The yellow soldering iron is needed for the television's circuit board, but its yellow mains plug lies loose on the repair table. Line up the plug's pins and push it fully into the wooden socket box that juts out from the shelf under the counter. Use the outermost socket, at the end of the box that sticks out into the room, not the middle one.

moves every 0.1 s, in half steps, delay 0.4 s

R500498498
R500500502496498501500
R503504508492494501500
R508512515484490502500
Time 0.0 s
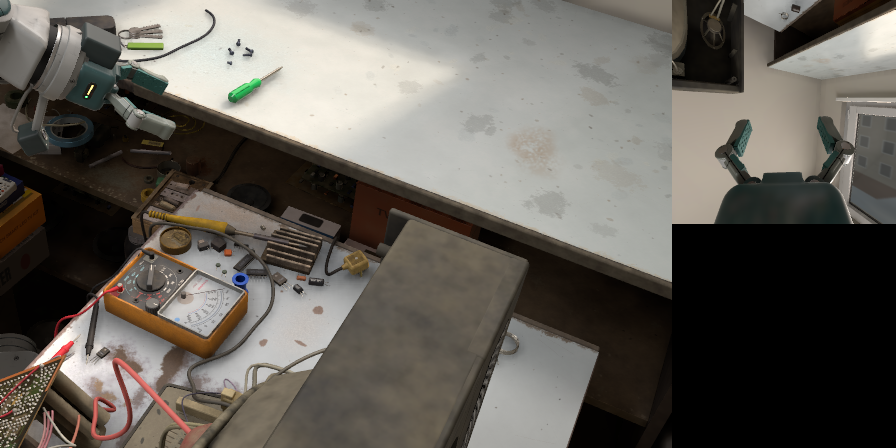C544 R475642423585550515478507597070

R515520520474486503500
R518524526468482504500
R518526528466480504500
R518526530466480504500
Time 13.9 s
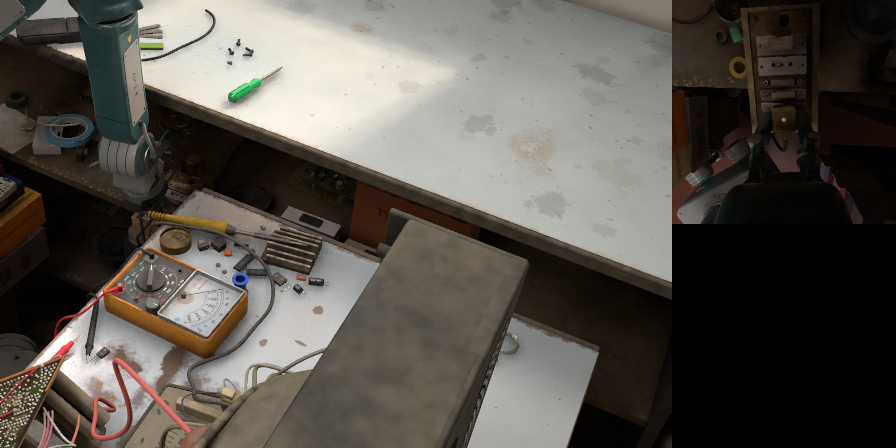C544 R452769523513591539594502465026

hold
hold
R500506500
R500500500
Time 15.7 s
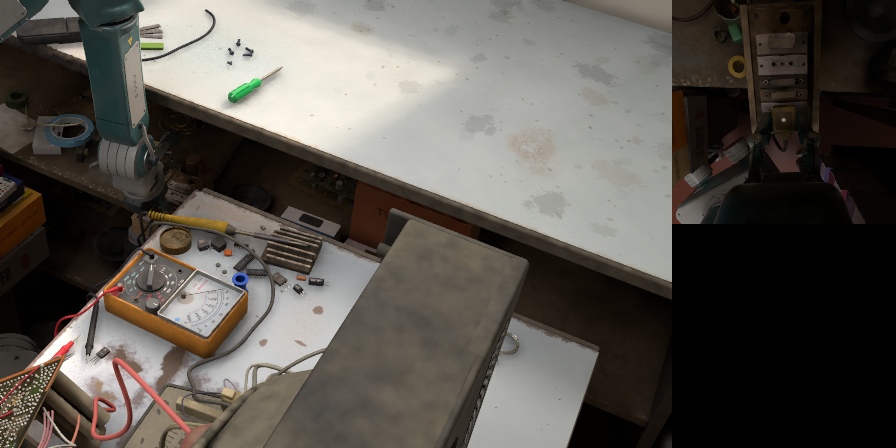C544 R451770523513591539594502465026

R497486494
R495472491
R492458485
R487446479500500500507
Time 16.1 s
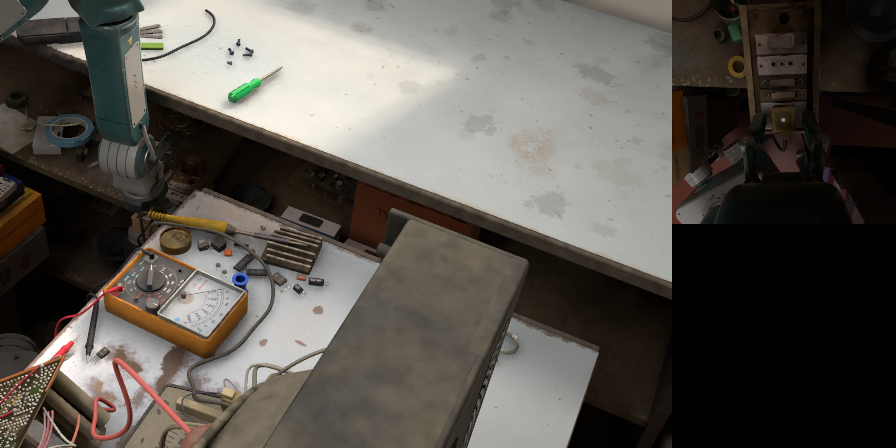C544 R452770523513591539594502465040

R480438474
R474432471500500500515
R470434472
R468438472502500500505
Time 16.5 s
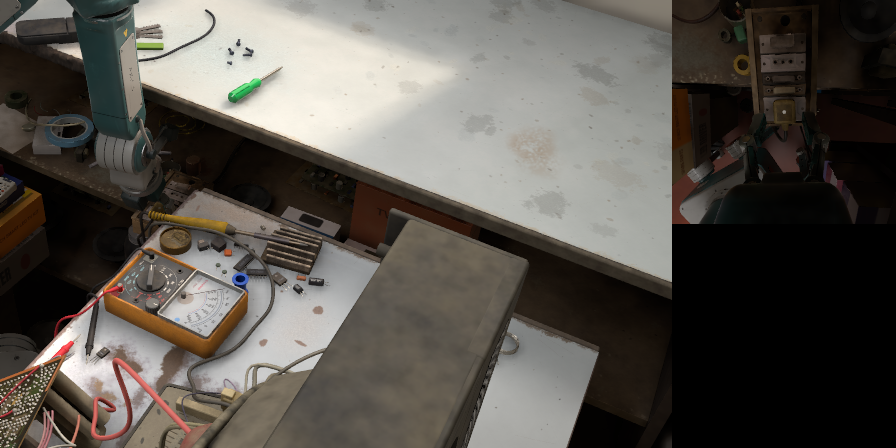C544 R450763521513591539594502465040

R473452479
R482468486
R491484493
hold
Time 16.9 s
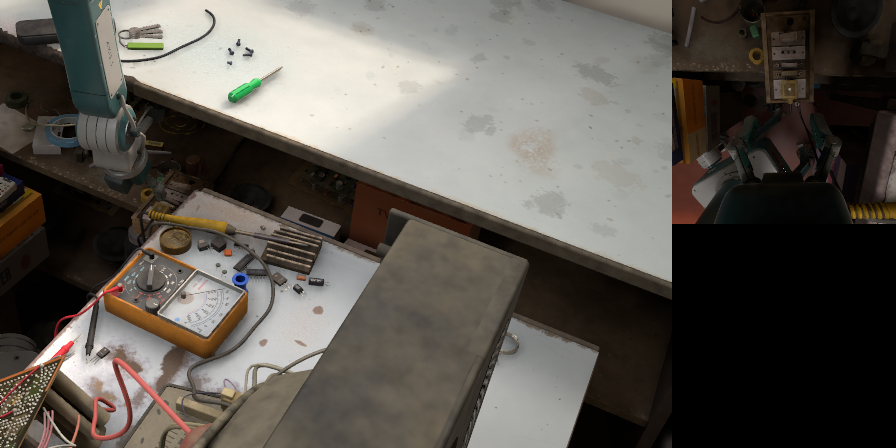C544 R445750515513591539594501465058

hold
hold
hold
hold
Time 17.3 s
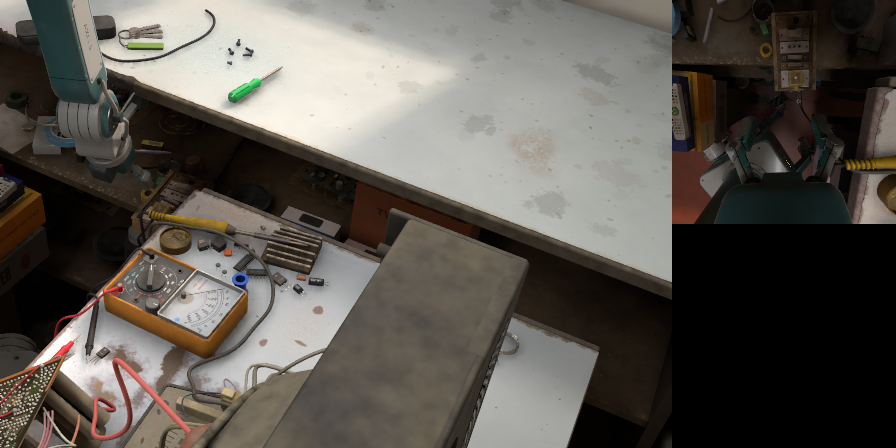C544 R442744512513591539594502465058

hold
hold
hold
hold
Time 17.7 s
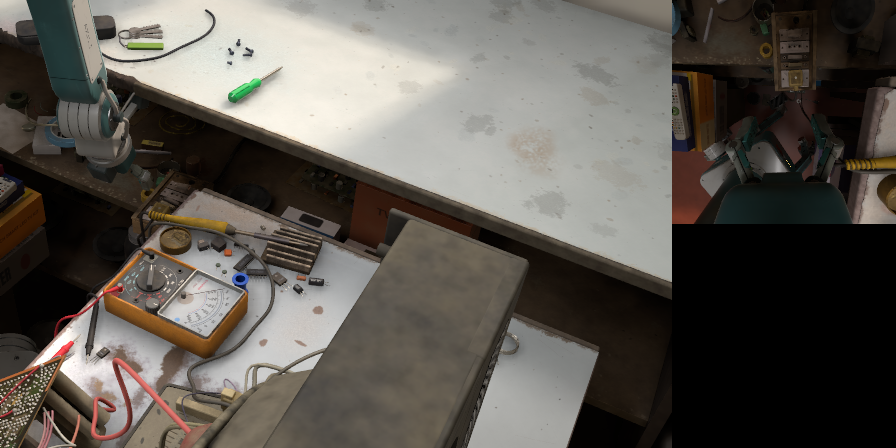C544 R442744512513591539594502465058

hold
hold
hold
hold
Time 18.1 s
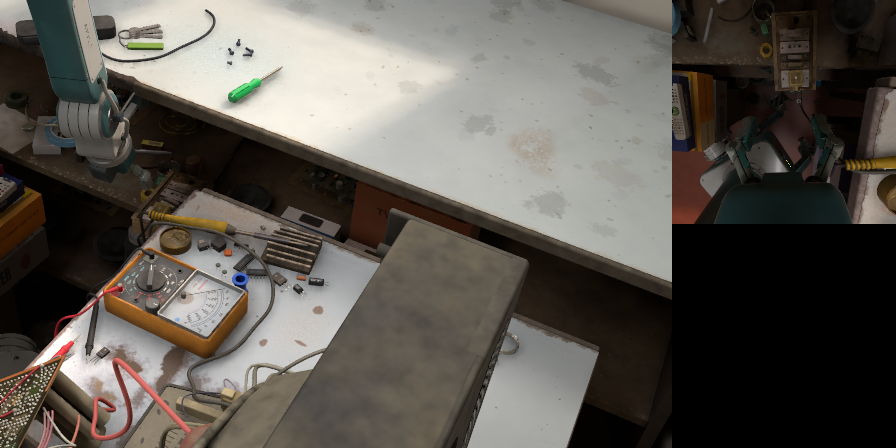C544 R442744513513591539594502465058

done
